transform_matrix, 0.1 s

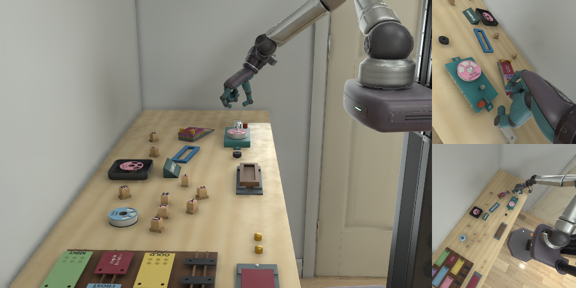R 411 -388 87, 0 1 -100, 95 31 0, 25, tips 16 19 106, 16 74 107, 6 43 74, -10 40 66, -21 39 59. Base. Camera 580 1262 516, -5 -95 -32, -100 6 -1
matrix: -0.310 0.951 -0.001 0.411 0.951 0.310 0.007 -0.388 0.007 0.001 -1.000 0.087; gripper: 0.025; thumb: 0.016 0.019 0.106; index: 0.016 0.074 0.107; middle: 0.006 0.043 0.074; ring: -0.010 0.040 0.066; little: -0.021 0.039 0.059
base: 0.000 0.000 0.000

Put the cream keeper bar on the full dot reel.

matrix: -0.174 0.985 -0.004 0.406 0.985 0.174 0.000 -0.445 0.001 -0.004 -1.000 0.085; gripper: 0.023; thumb: 0.016 0.021 0.106; index: 0.016 0.072 0.107; middle: 0.006 0.043 0.073
